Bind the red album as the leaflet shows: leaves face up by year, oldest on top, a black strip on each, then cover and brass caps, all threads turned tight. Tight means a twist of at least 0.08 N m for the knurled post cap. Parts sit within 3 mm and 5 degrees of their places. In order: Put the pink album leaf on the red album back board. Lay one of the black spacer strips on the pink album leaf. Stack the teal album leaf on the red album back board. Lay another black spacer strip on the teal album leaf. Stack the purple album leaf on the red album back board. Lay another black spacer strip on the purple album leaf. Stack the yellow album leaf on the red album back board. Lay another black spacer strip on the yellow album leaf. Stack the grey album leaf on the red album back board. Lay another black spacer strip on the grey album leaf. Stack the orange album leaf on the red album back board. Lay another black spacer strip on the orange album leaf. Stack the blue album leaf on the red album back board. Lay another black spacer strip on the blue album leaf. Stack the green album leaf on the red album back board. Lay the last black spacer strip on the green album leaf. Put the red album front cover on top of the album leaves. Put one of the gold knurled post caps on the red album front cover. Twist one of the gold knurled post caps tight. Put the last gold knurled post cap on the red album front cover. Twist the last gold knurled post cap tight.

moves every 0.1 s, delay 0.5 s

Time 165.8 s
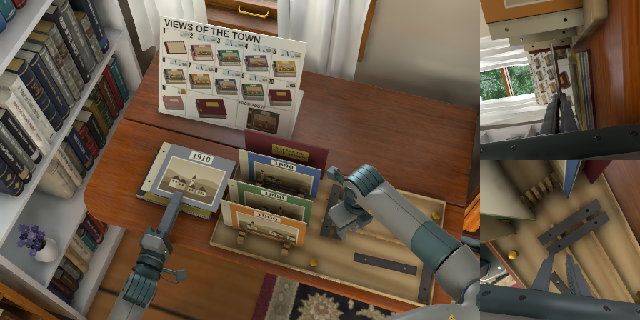C560 R550815378500600500588500547026e598740306 L441808404533500595500600500004e378844277

R500500517500525500500
R501501516501524500500
R501501514501522500500
R501501512500520500500
R501501510500515500500
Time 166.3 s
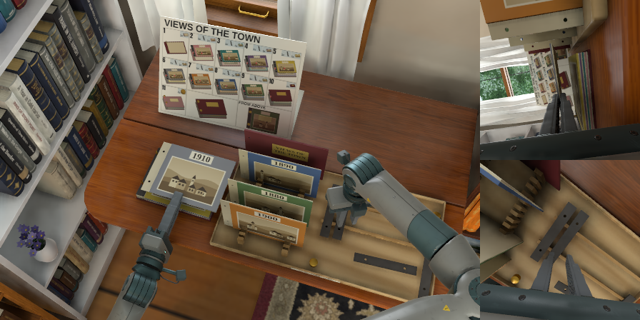C560 R551815385500600500599500512026e596741311 L441808404533500595500600500004e378844277

R501501507500510500500
R501501504500505500500
hold
hold
hold
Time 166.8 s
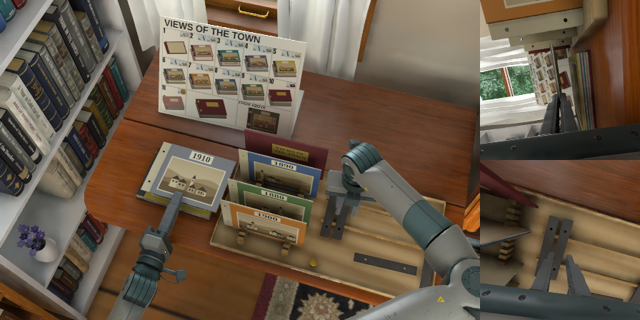C560 R551814391500600500598500478026e595742316 L441808404533500595500600500004e378844277

R501504499500500500474
R501506499
R500511499
R500514499501501500500
R500516500
